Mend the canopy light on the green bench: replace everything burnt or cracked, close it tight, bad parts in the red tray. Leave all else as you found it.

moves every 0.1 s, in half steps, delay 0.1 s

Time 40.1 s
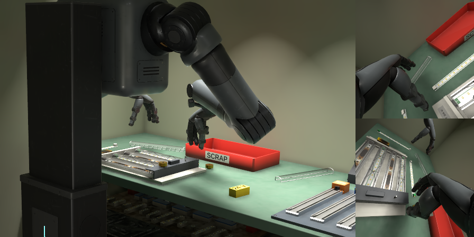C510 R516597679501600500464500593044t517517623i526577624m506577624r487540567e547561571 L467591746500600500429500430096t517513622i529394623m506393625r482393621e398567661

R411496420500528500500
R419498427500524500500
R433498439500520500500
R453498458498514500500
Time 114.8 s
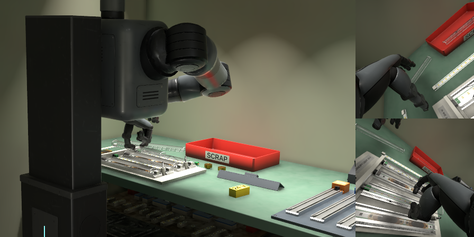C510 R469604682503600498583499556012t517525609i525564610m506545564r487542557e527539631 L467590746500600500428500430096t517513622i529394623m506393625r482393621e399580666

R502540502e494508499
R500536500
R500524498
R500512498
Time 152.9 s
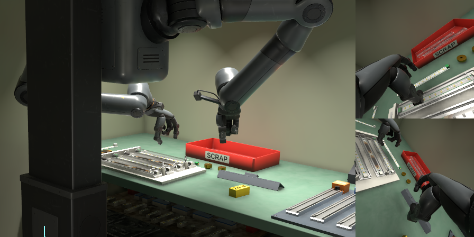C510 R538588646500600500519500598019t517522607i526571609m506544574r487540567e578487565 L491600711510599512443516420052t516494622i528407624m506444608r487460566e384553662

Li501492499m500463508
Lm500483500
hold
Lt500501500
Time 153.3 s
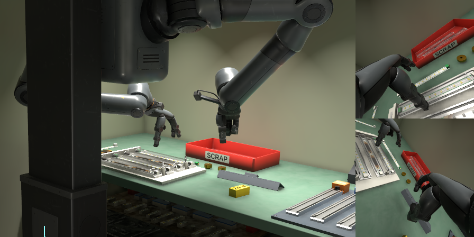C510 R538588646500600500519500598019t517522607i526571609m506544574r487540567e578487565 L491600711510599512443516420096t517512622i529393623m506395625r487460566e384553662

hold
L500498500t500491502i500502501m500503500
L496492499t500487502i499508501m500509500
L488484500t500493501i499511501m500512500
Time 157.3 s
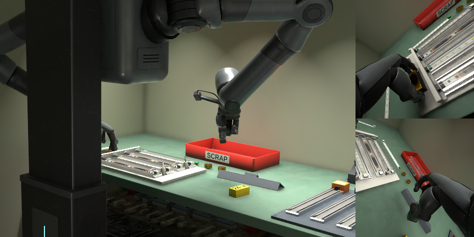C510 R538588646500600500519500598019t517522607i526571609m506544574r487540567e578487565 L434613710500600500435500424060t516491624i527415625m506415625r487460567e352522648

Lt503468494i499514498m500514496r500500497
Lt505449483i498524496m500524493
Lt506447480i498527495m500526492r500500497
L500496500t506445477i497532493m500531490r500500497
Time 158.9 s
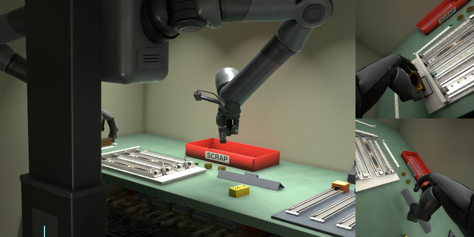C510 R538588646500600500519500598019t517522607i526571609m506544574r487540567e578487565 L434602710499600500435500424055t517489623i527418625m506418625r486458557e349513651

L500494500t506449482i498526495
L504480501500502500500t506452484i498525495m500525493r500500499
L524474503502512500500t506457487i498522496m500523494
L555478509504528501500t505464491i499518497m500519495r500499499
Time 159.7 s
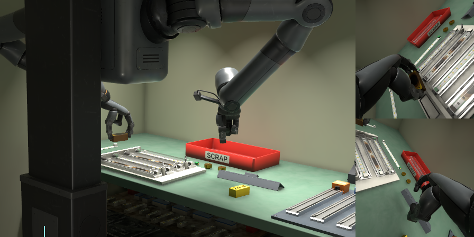C510 R538588646500600500519500598019t517522607i526571609m506544574r487540567e578487565 L451597713500600504416502445054t517489624i527418625m506418625r486457556e356511668

L622498520508560499500t501482498i499509499m500509498r500500501e582536583
L624498520508560499500t502471495i499514498m500514497r500501501e594522587
L624498524508560499500t504456487i498522496m500522494e604512584
L628500524506560499500t505447481i498527495m500526492e615514575
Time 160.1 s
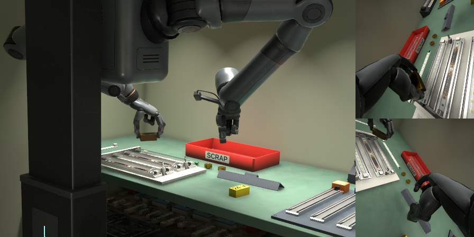C510 R538588646500600500519500598019t517522607i526571609m506544574r487540567e578487565 L477597718502599510401503486055t517489624i527418625m506418625r486457557e373518686

L626500524508558499500t505449482i498526495e621520560
L626498524508560499500t505452484i498524495m500524493e631526545
L626496524508562499500t506457487i498522496m500522494
L624496522508560499500t505464492i499518498m500518496r500499499
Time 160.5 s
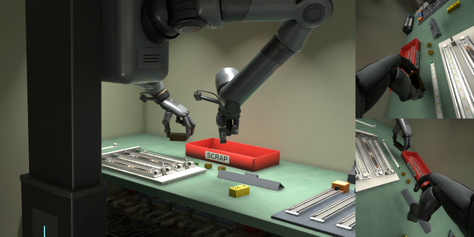C510 R538588646500600500519500598019t517522607i526571609m506544574r487540567e578487565 L505598724507599513405502531053t515488624i527418625m506418625r486458557e399523699

L613512518508552499500t504472495i499514498m500515497
L579538514506538499500t503480497i499510499m500511498
L545558510504522499500t502486499i500507500m500508499
L513564506504508499500t501488499i500506500m500507499
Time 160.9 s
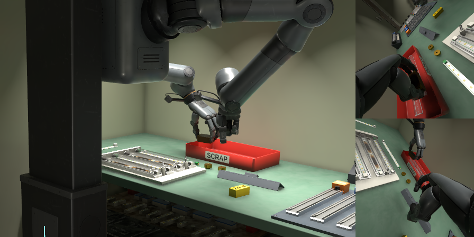C510 R538588646500600500519500598019t517522607i526571609m506544574r487540567e578487565 L528601728512598513423501564054t517489624i527418625m506418625r486457556e431528700

L498556502t501482498i499508499m500509498r500501501
L496542501t502470494i499514498m500514497
L498524502t504455487i498522496m500522494r500501502
L500512502t505447481i498527495m500526492r500500501
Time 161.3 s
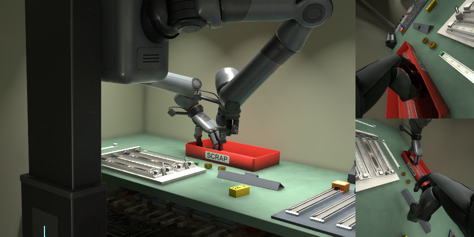C510 R538588646500600500519500598019t517522607i526571609m506544574r487540567e578487565 L530613728513598514426500567055t517489624i527418625m506418625r486457557e440532695

Lt505449482
Lt505452484i498525495m500524493r500499499
L498508502t505457487i498522496m500522494
Lt504464491i499518497m500518496
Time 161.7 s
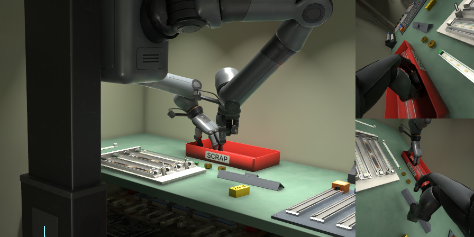C510 R538588645500600500519500598019t517522607i526571609m506544574r487540567e578487565 L530613728513598515425500567053t516488624i527418625m506418624r486457558e440532695

Lt503471494i499514498m500514497r500500499
Lt502484498i500508499m500508499
Lt500498500i500501500m500501500r500500501
Lt500501500i500499500m500499500r500500501
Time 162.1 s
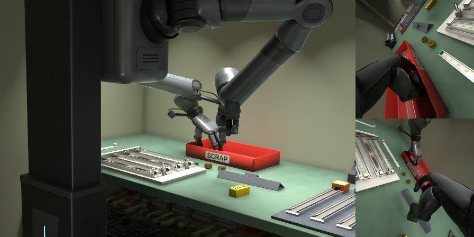C510 R538588645500600500519500598019t517522607i526571609m506544574r487540567e578487565 L530613728513598515426500567054t516489623i527418625m506418624r486457556e440532695

Li500499500m500499500
Lt500501500i500498500m500498500
Lt500501500i500497500m500498500
Lt501508500i501492500m500492500r500501503
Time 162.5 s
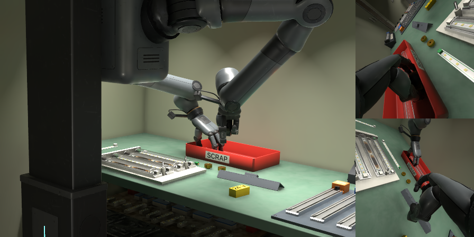C510 R538588646500600500519500598019t517522607i526571609m506544574r487540567e578487565 L530614728513598514425500567059t516491623i527416625m506416624r486457557e440533695

Lt501508500i501492500m500491500r500502506
Lt501505500i500495500m500494500r500502507
Lt500501500i500500499m500499500r500502506
Lt500499500i500502500m500502500e503490506
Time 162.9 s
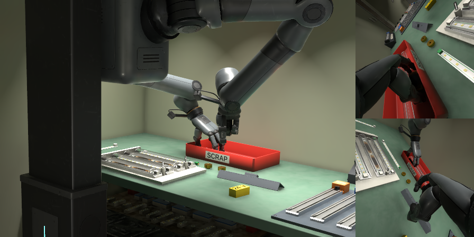C510 R538588646500600500519500598019t517522607i526571609m506544574r487540567e578487565 L530614728513598514425500567074t517498623i528408625m506408624r487459563e440533695

Le506478515
Lt500499500r500500501e506470517
Lt500499500m500501500e508470515
Le512470514
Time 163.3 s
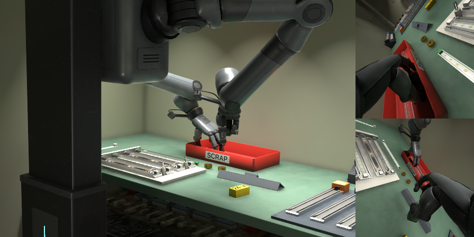C510 R538588646500600500519500598019t517522607i526571609m506544574r487540567e578487565 L530614728513598515425500567072t517498623i528410625m506409624r487460566e441529697

Le515472512
R510500497500502500500 L500490500
R523500491500504500500 L500476500
R547500482500510500500 L500454500
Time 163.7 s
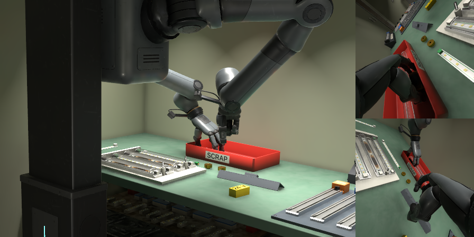C510 R539588646500600500520500598019t517522607i526571609m506544574r487540567e578487564 L530613728513598514425500567071t517497623i527410625m506410624r487460566e442523699

R572502471500514500500e494496437 L500434498
R596502462500518500500 L503432478498492502500
R611502456500522500500 L506446450496482501500
R604502459500520500500 L511468431496474501500
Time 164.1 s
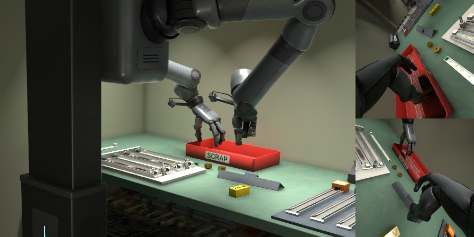C510 R553589640500600500529500596019t517522607i526571609m506544574r487540567e577486552 L530602727512598514424500565071t517497623i527410625m506410624r487460566e436515704

R589500465500518500500 L512488423496470501500
R580502470500516498500 L512500421494470499500
R570502475500514498500 L512502423494472499500e503472504
R557500479500512500500 L512500423494472499500e494508499
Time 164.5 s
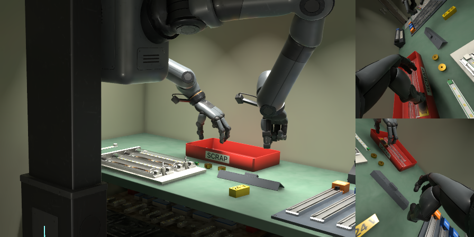C510 R573589632500600500542500591019t517522607i526571609m506544574r487540567e574483542 L533598712509599514412501548071t517497623i527410625m506410624r487460566e432506707

R549500480500510500500 L512498425494474499500
R545500482498508500500 L510500419494470501500
R536500486498508500500 L516500403494462501500
R527500491 L520498388494456499500
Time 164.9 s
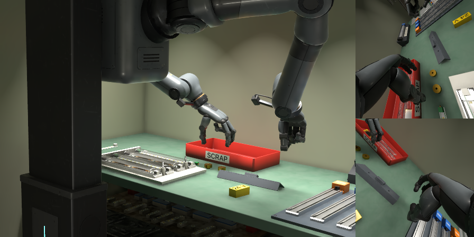C510 R585589628500600500549500587019t517522607i526571609m506544574r487540567e572482539 L535598695506599512404502529071t517497623i527410625m506410624r487460566e429513706

R515502494 L523498380494452499500
L523498382494452499500e527588447
Re500496502 L522498378494452499500e542578439
L521498380496454499500e553572430
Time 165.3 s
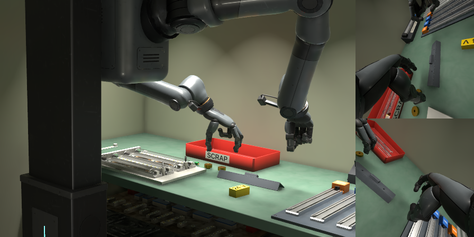C510 R589589626500600500551500586019t517522607i526571609m506544574r487540567e572482538 L540598670503600508400503495071t517497623i527410625m506410624r487460566e431534696

R500498502 L521498380494454501500e561564421
L520500378494454501500e566558410
L520500378494454501500e567548400
L519500385496456501500e563536399
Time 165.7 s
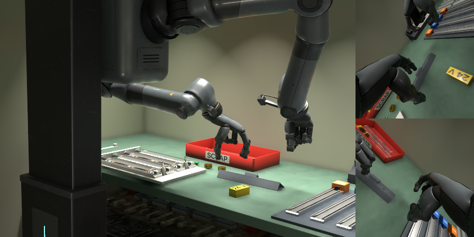C510 R589589627500600500551500586019t517522607i526571609m506544574r487540567e572482539 L544598644501600504408502460071t517497623i527410625m506410624r487460566e443549679

L517500399496462501500e556524406
L512502421496470499500e544512425
L506512456498482500500e525500461
L502516484e514496488
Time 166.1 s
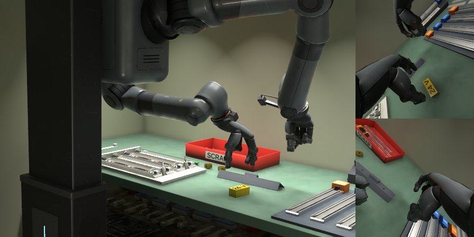C510 R589589626500600500551500586019t517522607i526571609m506544574r487540567e572482539 L548598622500600501423500436071t517497623i527410625m506410624r487460566e455554659

L500512500e504498501
Le500500502
hold
hold
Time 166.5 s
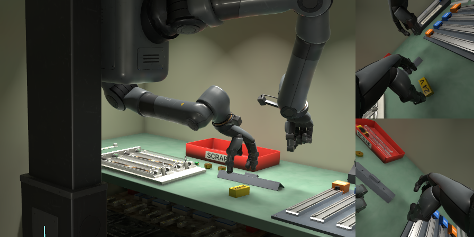C510 R589589627500600500551500586019t517522607i526571609m506544574r487540567e572482539 L548600620500600500425500433071t517497623i527410625m506410624r487460566e457554658

hold
L500510500500498500500t500503500i500496500m500496500
L500524500
L498544500t500503500e502500500
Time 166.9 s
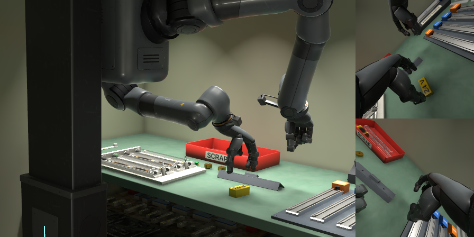C510 R589589626500600500551500586019t517522607i526571609m506544574r487540567e572482539 L548601620500600500426500433072t517497623i528409625m506409624r487460566e456554657

L498558500e511490509
L498556502500498500500e517484512
L498544500e519484510
L500530500e515486508
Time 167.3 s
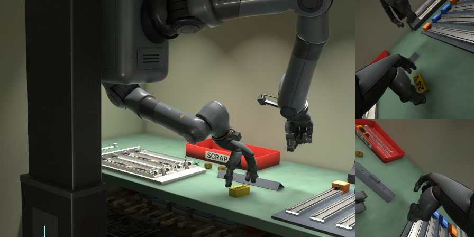C510 R589589626500600500551500586019t517522607i526571609m506544574r487540567e572482539 L548612620500600501426500432077t517500623i528406625m506406624r487460566e458552659

L500520500e511490505
L498510500
hold
hold
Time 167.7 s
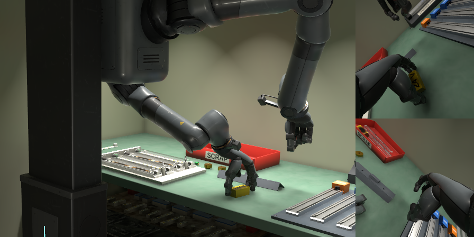C510 R589589626500600500551500586019t517522607i526571609m506544574r487540567e572482539 L548617620500600500426500432078t517500623i528406625m506406624r487460566e461550660

hold
Lt500496500i500502500m500503500
Lt500491500i499508500m500509500
Lt500487500i499511500m500512500
Lt500489500i499511500m500511500
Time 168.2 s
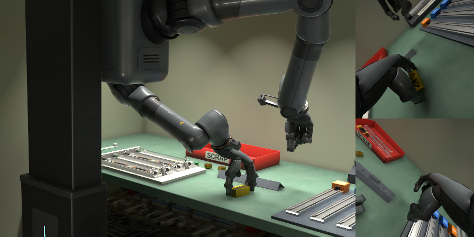C510 R589589626500600500551500586019t517522607i526571609m506544574r487540567e572482539 L548617620500600500426500432067t517495623i527411625m506412624r487460566e461550660

Lt500496500i500504500m500505500
Lt500495500
Lt501479498i499508499m500509498r500500498
Lt503464493i499516498m500516496r500500497
L500498500t503461490i499519497m500519495
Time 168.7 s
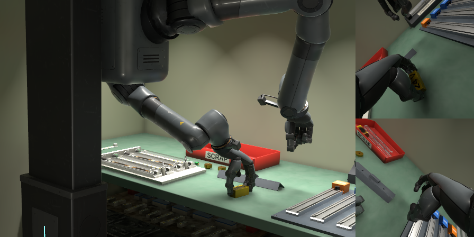C510 R589589626500600500551500586019t517522607i526571609m506544574r487540567e572482539 L548617620500600500426500432056t517489624i527417625m506417625r487460566e461550660

L500492500t504460489i498521497m500521495r500500497
L500484500r500500497
L500476500t504465491i499519497m500520495
L500468500t503471494i499516498m500516497r500500497
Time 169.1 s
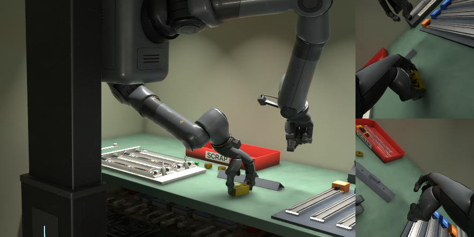C510 R589589626500600500551500586019t517522607i526571609m506544574r487540567e572482539 L548615620500600500426500432054t516487624i527417625m506417624r487460562e461550660

L500466502t503478497i499512499m500513498
L500470500t502484498i499509499m500510498r500499497
L500482500500500502500t502488499i499507500m500508499
Lt501490499i500505500m500506499r500499498
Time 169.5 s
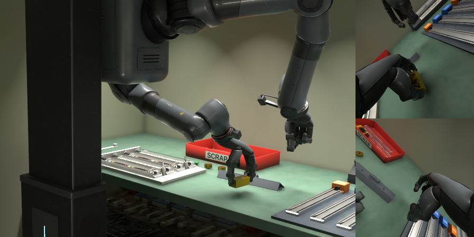C510 R589589626500600500551500586019t517522607i526571609m506544574r487540567e572482539 L548608620500600500426500432055t516488624i527417625m506417625r487460559e461549662

Lt501486499i499507500m500508499r500499499
Lt502477497i499511499m500512498
Lt503465493i499517498m500517496r500499500
Lt503461490i499519497m500519495
Lt503463491
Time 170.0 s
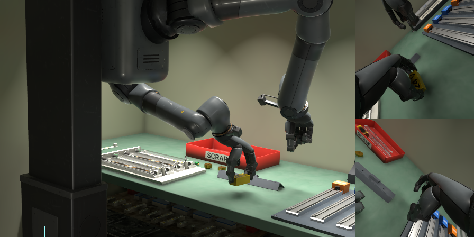C510 R589589626500600500551500586019t517522607i526571609m506544574r487540567e572482539 L548608620499600500426500432054t517488624i527418625m506418625r487458557e461549662

L498488502t503465492i499518498m500518496r500499499
L493476505t503468493i499516498m500517496
L475470521t503473495i499513498m500514497e484494532
L453472538500498500500t503479497i499511499m500511498e463496550
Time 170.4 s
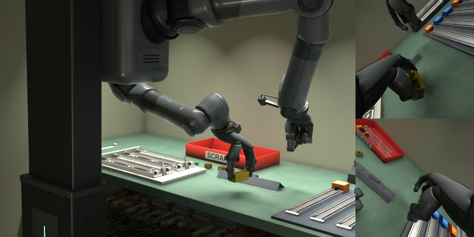C510 R589589626500600500551500586019t517522607i526571609m506544574r487540567e572482539 L547605621499600500426500432054t516488624i527418625m506418625r486457556e460549663

L428482557t502483498i499509499m500509498e439500565
L410494569500498500500t502485499i499507500m500508499e418500570
L404500574500496500500t501486499e406494571
L404500574t501480497i499509499m500510498e403486564
